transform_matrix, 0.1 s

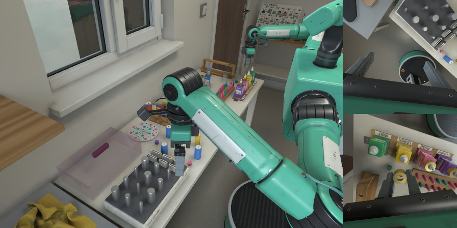R 367 -529 151, 1 1 -100, -28 96 1, 27. L 419 555 315, 1 2 -100, 35 -94 -1, 110. Base. Camera 255 1016 783, 31 -77 -56, -93 -38 0
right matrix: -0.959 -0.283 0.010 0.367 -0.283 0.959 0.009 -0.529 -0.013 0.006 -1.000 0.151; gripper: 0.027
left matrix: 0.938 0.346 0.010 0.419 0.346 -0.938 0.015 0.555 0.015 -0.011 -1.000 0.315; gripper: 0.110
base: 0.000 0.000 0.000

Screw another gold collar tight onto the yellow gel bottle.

right matrix: -0.895 -0.445 0.006 0.345 -0.445 0.895 0.019 -0.523 -0.014 0.014 -1.000 0.148; gripper: 0.000
left matrix: 0.938 0.346 0.011 0.420 0.346 -0.938 0.015 0.555 0.016 -0.011 -1.000 0.315
